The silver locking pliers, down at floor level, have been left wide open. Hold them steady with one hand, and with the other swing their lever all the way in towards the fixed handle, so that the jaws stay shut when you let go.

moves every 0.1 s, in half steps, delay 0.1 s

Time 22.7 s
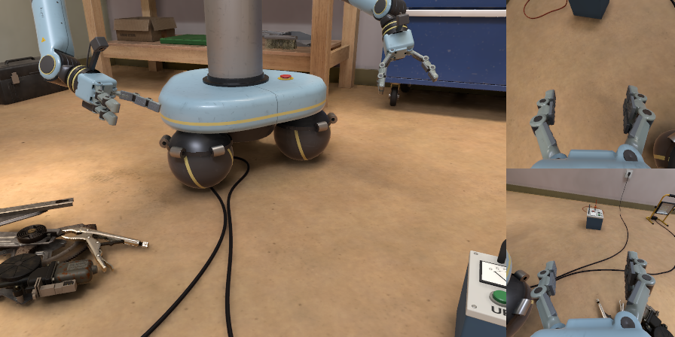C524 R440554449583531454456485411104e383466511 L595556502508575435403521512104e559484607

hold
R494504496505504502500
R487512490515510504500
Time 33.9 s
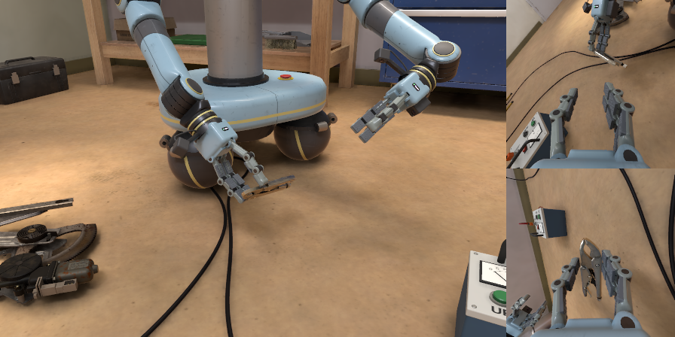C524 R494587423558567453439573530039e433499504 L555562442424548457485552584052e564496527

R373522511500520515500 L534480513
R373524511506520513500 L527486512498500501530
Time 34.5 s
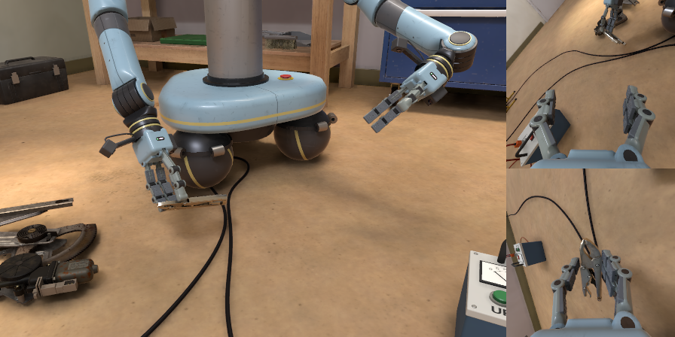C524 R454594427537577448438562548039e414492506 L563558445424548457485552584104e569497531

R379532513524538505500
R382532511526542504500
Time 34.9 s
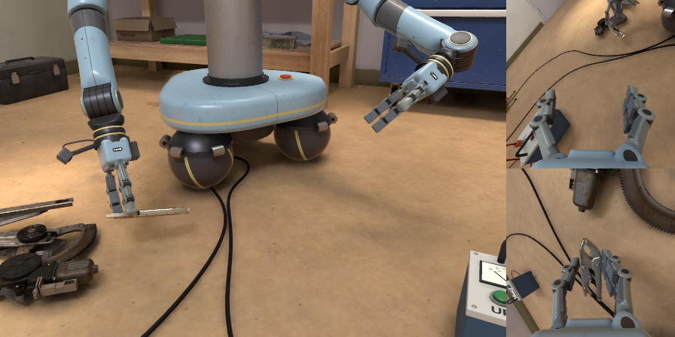C524 R430601429521587455453550573039e406489503 L563558445424548457485552584104e569497531

R415534512537550503500
R426532511539550504500
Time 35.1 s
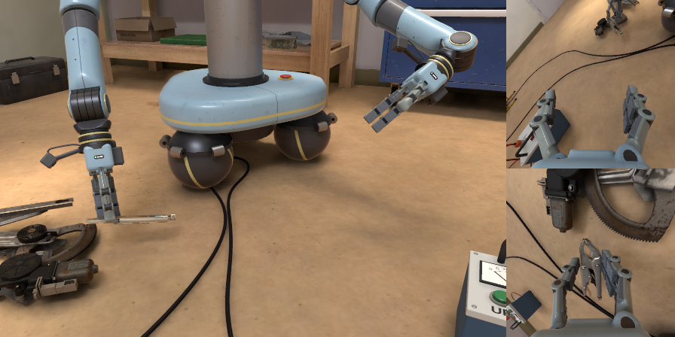C524 R420605430513592463467539586038e404488499 L563558445424548457485552584104e569497531

R441532509540548506490
R451530509538546507490
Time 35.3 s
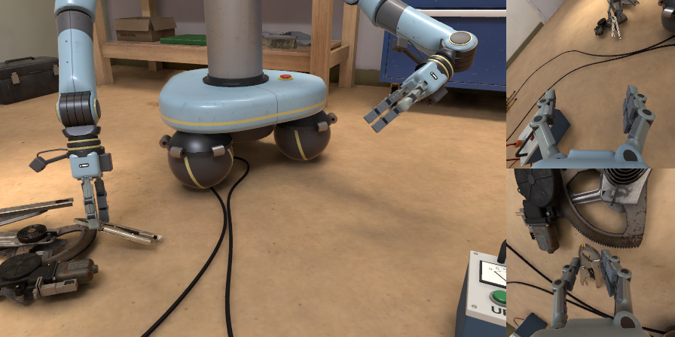C524 R413608432506596474482526595037e405489494 L563558445424548457485552584104e569497531

R467528508536542506490
R476526506531534506500
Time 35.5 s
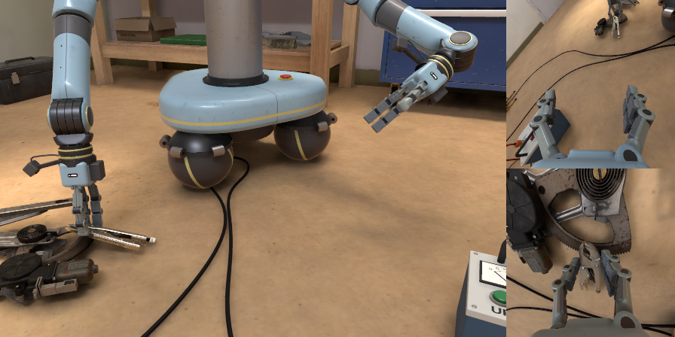C524 R408612433501599487498513599037e407490488 L563558445424548457485552584104e569497531

R488520503522524505500 L500500500
R497512503515516504500
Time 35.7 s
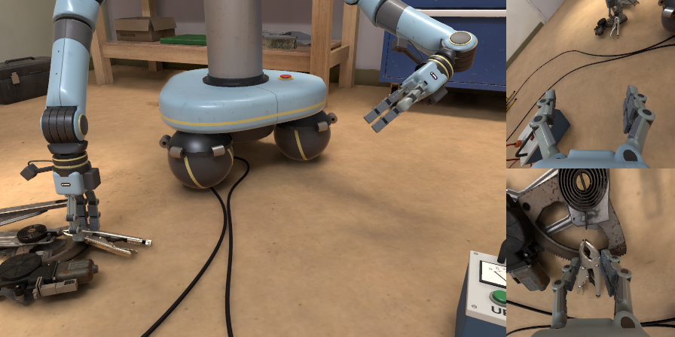C524 R406614433498600497508503600037e412492481 L563558445424548457485552584104e569497531

hold
hold
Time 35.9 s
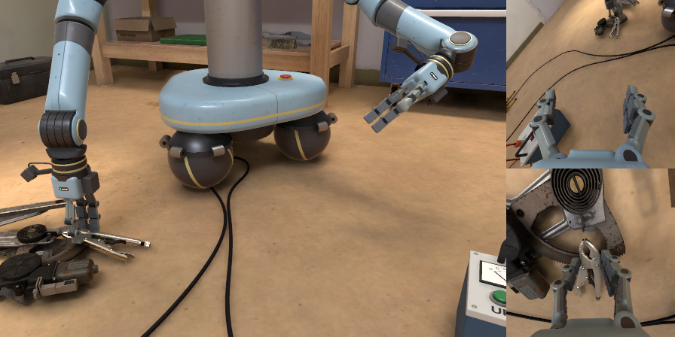C524 R406615433497600502513499599037e414492477 L563559445424548457485552584104e569497531

hold
hold
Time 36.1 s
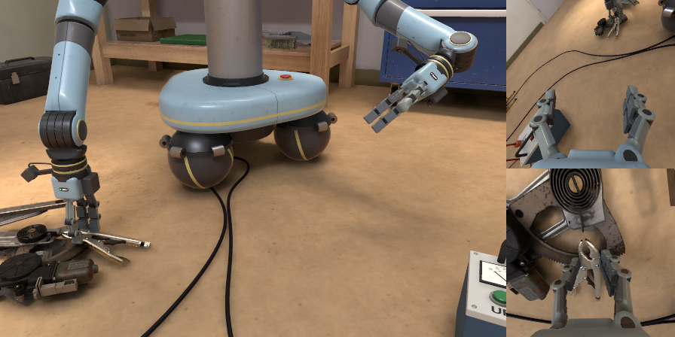C524 R406615433497600502513499599037e415493477 L563559445424548457485552584104e569497531

R501504502501500502521
hold
hold
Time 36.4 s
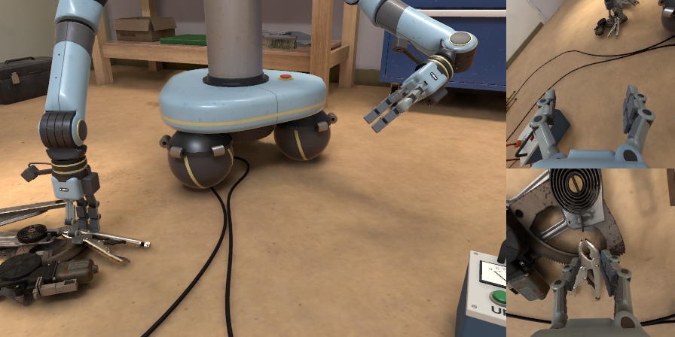C524 R406615433497600502513498599038e415493477 L563559445424548457485552584104e569497531

hold
R500496500499500498505
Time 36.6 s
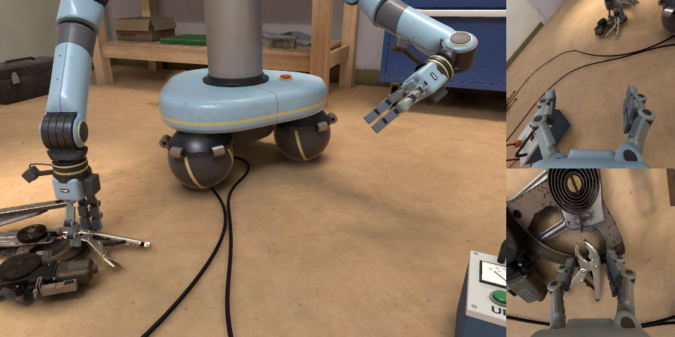C524 R406616433496600502513498599058e416493476 L563559445424548457485552584104e569497531

R500476500
R500452500497500503518
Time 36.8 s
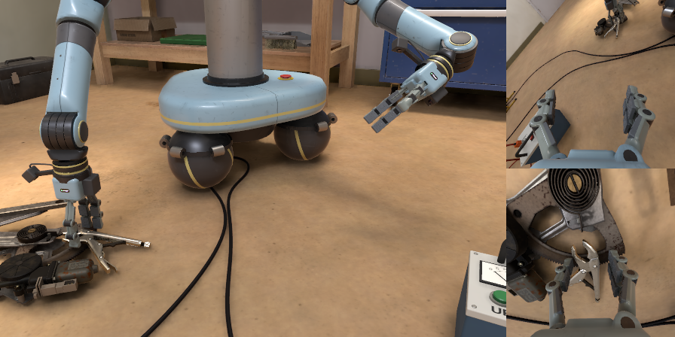C524 R406615433497600502514498599063e415493477 L563559445424548457485552584104e569497531

R500432500484500514500
R498422501472500521529
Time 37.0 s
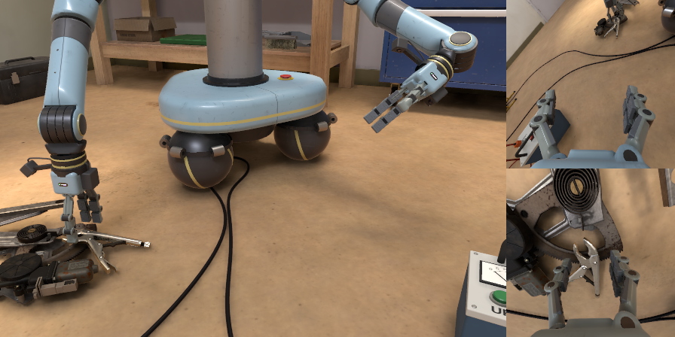C524 R406611433496600501514499599069e410491481 L563559445423548457485552584104e569497531

R502416504463500525500
R503416503458500530514
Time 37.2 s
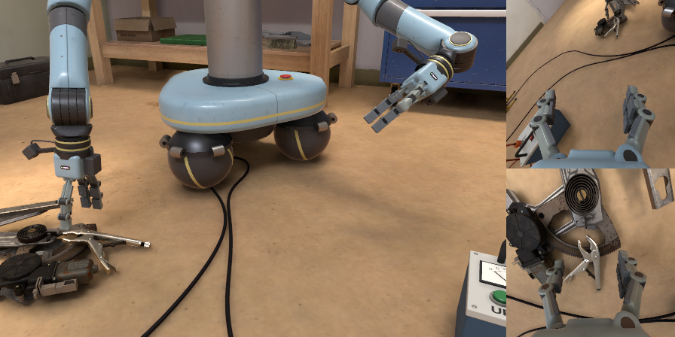C524 R406603433488599492513509599090e403487490 L563559445423547457485552584104e569497531

R503430503466500522500
R503452501481500511500
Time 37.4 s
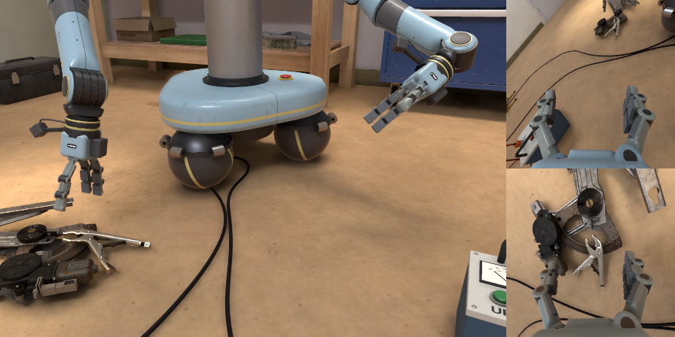C524 R407594434479595479511524596103e398484499 L563559445423547457485552584104e569497531

R500476500
R500490500
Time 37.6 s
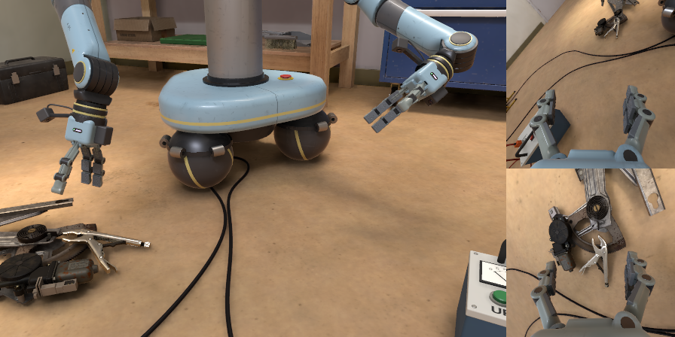C524 R407589434475592471510532594104e396482503 L563559445423548457485552584104e569497531

hold
hold
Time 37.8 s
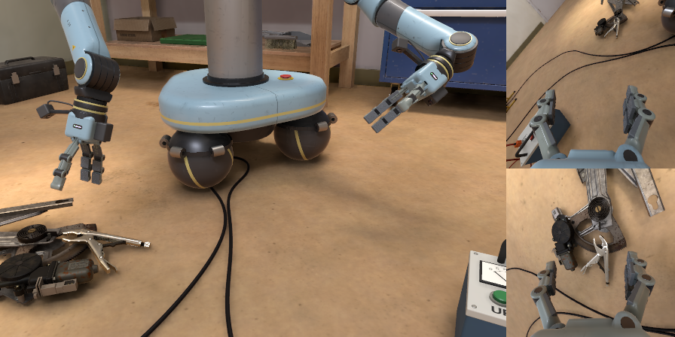C524 R407588434474592471510533594104e396481503 L563559445424548457485552584104e569497531

R504514498503502501496
R506530495510502502486
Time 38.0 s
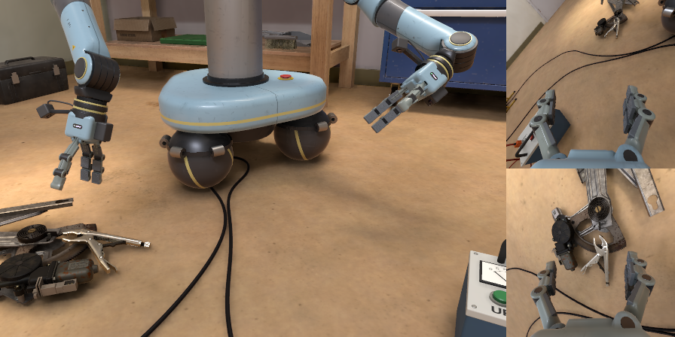C524 R407588434474592471510533594104e396481503 L563559445424548457485552584104e569497531

R511548491517500503500
R513558490523500503484
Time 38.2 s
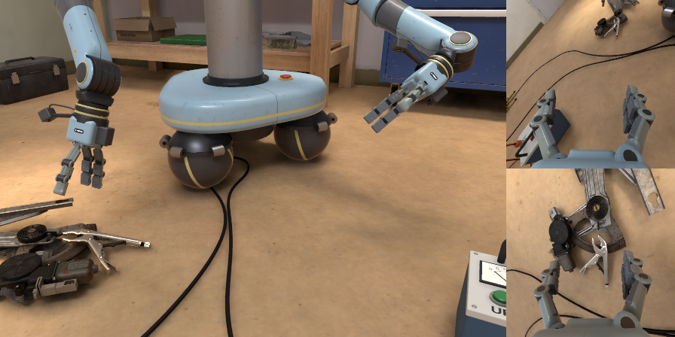C524 R407591434473593474510530595091e399484502 L563559445424548457485552584104e569497531

R514566492531502501500
R512566492537502503474
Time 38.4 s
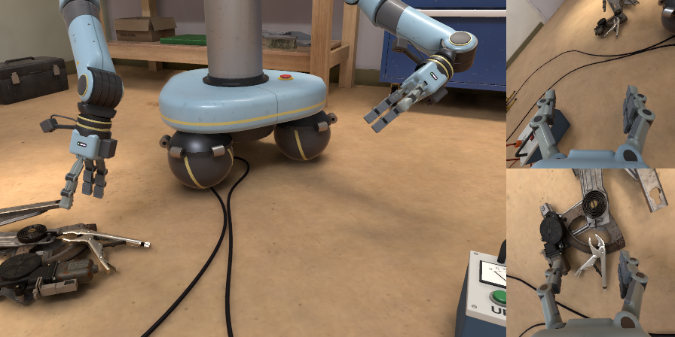C524 R409597433472594481510522597084e405488497 L563559445424548457485552584104e569497531

R507562497537502503500
R502556499531502501500
